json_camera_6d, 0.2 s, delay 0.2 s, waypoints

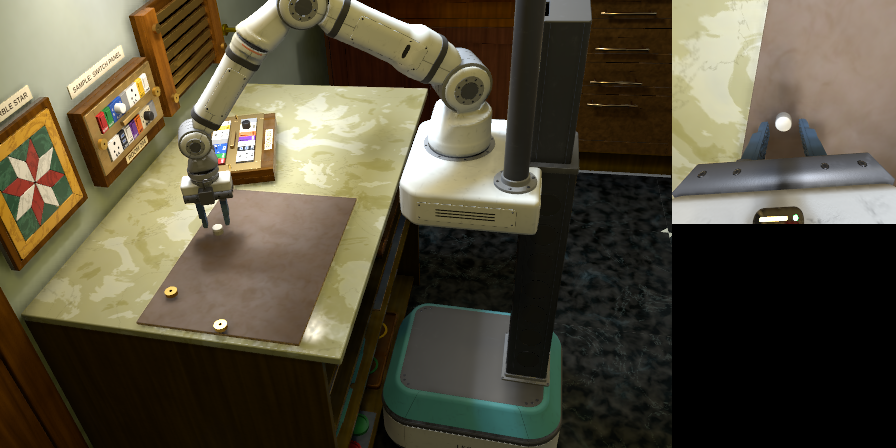R -285 -8 1543, 9 79 61, 99 -13 2, 41. Base. Camera 940, -9 -79 -60
{"arm": {"position": [-0.285, -0.008, 1.543], "rotation": [-0.096, -0.602, 0.792, 0.991, -0.130, 0.021], "gripper": 0.041}, "base": [0.000, 0.000, 0.000]}

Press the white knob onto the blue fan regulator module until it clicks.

{"arm": {"position": [-0.283, 0.001, 1.552], "rotation": [-0.095, -0.596, 0.798, 0.992, -0.127, 0.023], "gripper": 0.041}, "base": [0.001, 0.000, 0.000]}
